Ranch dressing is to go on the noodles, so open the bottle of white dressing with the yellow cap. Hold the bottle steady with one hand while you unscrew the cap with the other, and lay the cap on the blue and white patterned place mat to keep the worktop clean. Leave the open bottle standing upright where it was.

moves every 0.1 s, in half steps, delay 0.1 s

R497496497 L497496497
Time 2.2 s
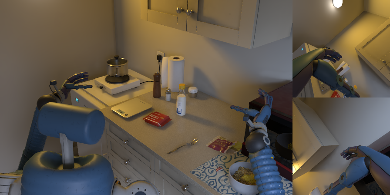C526 R604654545467490594589464528116t515473639i523611642m506611642r489611637e602738389 L425655604594487532533505406116t515527639i523389642m506389642r489389637e336777567

R498490496e500490496 L497490497e522504499
R498474495e499466487 L498474495502500499500e551500496
R497458493502500499500e500444485 L498456492e568488491
R497446493e502436486 L498446495e569476488
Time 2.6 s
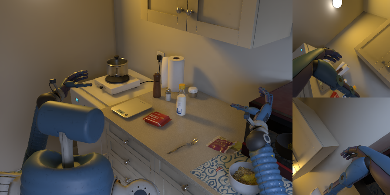C526 R604649544467490594589463528116t515473639i523611642m506611642r489611637e602731387 L425650603594487532533506406116t515527639i523389642m506389642r489388637e345775568

R496440495e505432491 L497442497e567468492
R497446499e506438495 L496450500e555468490
R496454502e505448496 L496458502e544472486
R496458502e503452497 L498460501e542472485
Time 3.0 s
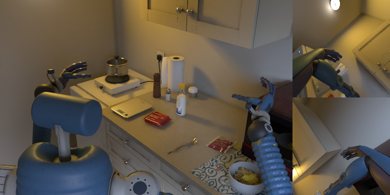C526 R604637544467489594589463528116t515473639i523611642m506611642r489611637e603717385 L425638603594487532533506406116t515527639i523389642m506389642r489388637e356768565

R497458499e502450495 L497460499e546472486
R498464501e501452493 L497466499e546476481
R498476501e499462494 L498478501e545486473
R498490501498500501500 L499492503e538500478
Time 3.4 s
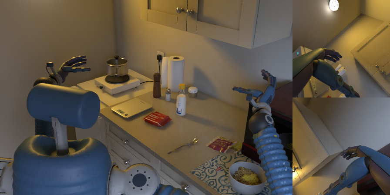C526 R604631545467489594589463528116t515473639i523611642m506611642r489611637e603707384 L425632603594487532533506406116t515527639i523389642m506389642r489388637e365763561

R497496499 Le524504491
L496500500498500501500
hold
hold
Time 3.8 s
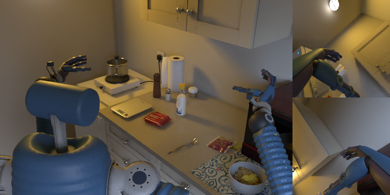C526 R604631545467490594589464528116t515473639i523611642m506611642r489611637e603706384 L425633604594488532533505406116t515527639i523389642m506389642r489388637e368763561

hold
Ri498500500m499488500r500496501 L498496496
Ri495500500m498460491r499472498
Ri494500500m500432461r500431474
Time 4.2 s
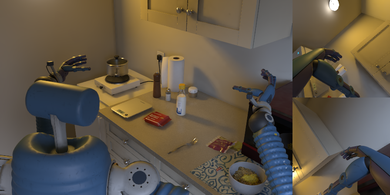C526 R604631545467490594589464528113t515473639i520611642m505591640r489600638e603706384 L425633604594488532533505406116t515527639i523389642m506389642r489388637e368763561

Ri495500500m502443446r502431445
Ri497500500m503472455r503460441
Rm501494479r502491464
Rm500499492
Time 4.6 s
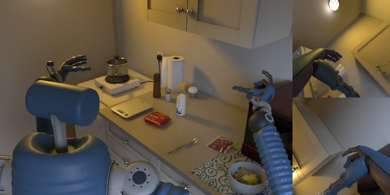C526 R604631545467490594589464528085t515473639i515611642m507534582r491532573e603706384 L425633604594487532533505406116t515527639i523389642m506389642r489388637e368763561

Rr500500496
R495498502t500503501i500497500m500500499 L500500500t500498501i500503500m500502500r500502500
R488504512498502501500t500506502i500494500 L510508508501502502500t500496502i500505500m500505500r500505500e472504495
R478512528494504501500t500509502i500491500 L525520521500506504500i500505500m500505500r500505500e433502493
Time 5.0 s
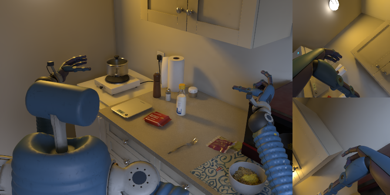C526 R603632546467490594589464527080t515476640i515607642m507534580r491531570e604707385 L426633605594488532532506406116t515525640i523392642m506392642r489391637e365763560

R462524552488506503500t500510502i500491500 L542538538499510507500t500496502i500505500m500505500r500505500e417500492
R452534568486510504500t500509503i500490500 L556552551499514507500t500496501i500501500m500501500r500504500e449508488
R452540573485512507500t500509502i500490500 L565558556500514509500t500485504i500508501m500504500e487516486
R452538573485510507500t500511500i500490500 L567556555501514511500t500499500i500502500m500502500
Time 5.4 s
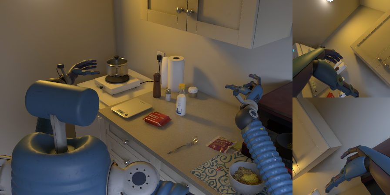C526 R594641562474499597593471524058t515491644i515592642m507534581r491531570e610703397 L441646616597495522522507403100t515513643i523400643m506397642r490397637e354765558

R452536573485510505500t500511498i500490500 L565554552499514512500t500493501i500505500m500503500
R449538572485510505500t500502498i500495500 L563556552498514510500t500506498i500498499m500501500e496498500
R449538572485510505500t500501500i500496500 L564554554498514510500i500498500e467482510
R450538573483510506500t500503500i500497500 L564556554500514509500m500499500e472478515
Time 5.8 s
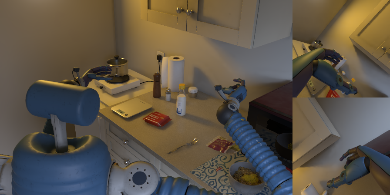C526 R586650576480508598595476521051t515494644i515585642m507534581r491531570e618692414 L454657626599502512512507401103t515517642i523399642m506399642r490397637e351764558

R451536575483510506500t500513503i500481497m500500497r500500498 L564556554500514509500e498484514
R451536575485510505500t500495498i500499500m500499500r500500501 L567556555499514512500e517486514
R452538573485510507500t500495497m500500501r500500501 L567552555499514512500e524482518
R451538571485512507500t500498497 L566554553498514510500e524480520
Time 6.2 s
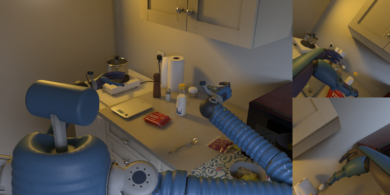C526 R576659593487519597597483517047t515495643i515580642m507534580r491531571e622680436 L469671638600510501501507400106t515519641i523398642m506398642r490397637e352760562

R450536573485512505500t500506503i500491499m500500499r500500499 L566554553500514509500e525478521
R451534575485510505500t500495500i500501500m500500499r500500499 L566552553501514511500
R451536575485510505500t500497498m500500501r501500500 L568552553501512511500e524462529
R453534574485510505500t500501498m500500501r500500501 L570552552499512512500e510446537
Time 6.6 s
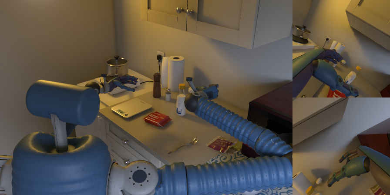C526 R565670612494530595599489510049t515494642i515582642m507534581r492531570e621670462 L486686651598518490488506401106t515519641i523398642m506398642r490397637e357754567

R454532578483510506500t500506503i500491499m500500499r500500499 L572550551499514512500e513436543
R455530580483510506500t501525505i502471493m500500496r499500497 L574550547501514511500e520432544
R458528581485510505500t500497498i500503500m500500501r499500500e463462616 L578548546500512509500e545440537
R460526582485510505500t500494496m500500502r500500502e455466613 L580544545498512510500
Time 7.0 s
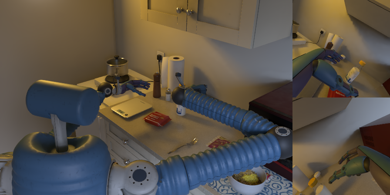C526 R558677627499540592600494504027t516508646i516565639m507535578r491531569e615661486 L500697660595524480479504402106t515519641i523398642m506398642r490397637e361741575

R461522584485510507500t499491497e450470611 L585542538499514512500
R462522585485510507500 L588544534501514511500
R464516589485510505500 L590538534501512511500
R467516581486510504500e444486594 L585534527501510511500
